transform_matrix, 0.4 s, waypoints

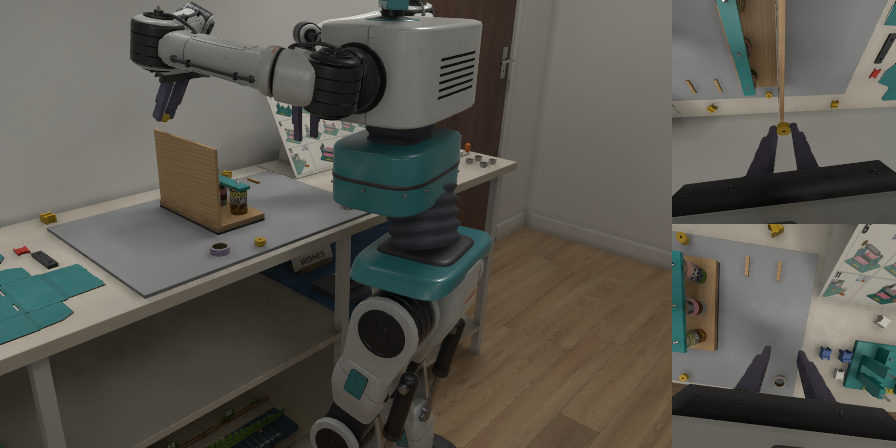R 441 -255 978, 1 1 -100, -22 -98 -1, 48. L 643 53 1061, 54 -5 -84, 8 100 0, 25. Base. Camera -456 1039 1359, 49 -79 -38, -85 -53 2
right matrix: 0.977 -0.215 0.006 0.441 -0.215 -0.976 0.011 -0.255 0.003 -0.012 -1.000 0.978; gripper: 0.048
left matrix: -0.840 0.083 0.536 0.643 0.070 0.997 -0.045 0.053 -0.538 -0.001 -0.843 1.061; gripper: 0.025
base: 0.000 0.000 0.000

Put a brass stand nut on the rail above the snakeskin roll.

right matrix: 0.976 -0.216 -0.001 0.440 -0.216 -0.976 0.006 -0.260 -0.002 -0.005 -1.000 0.978
left matrix: -0.847 -0.019 0.531 0.566 -0.015 1.000 0.011 -0.003 -0.531 0.001 -0.847 1.044; gripper: 0.000
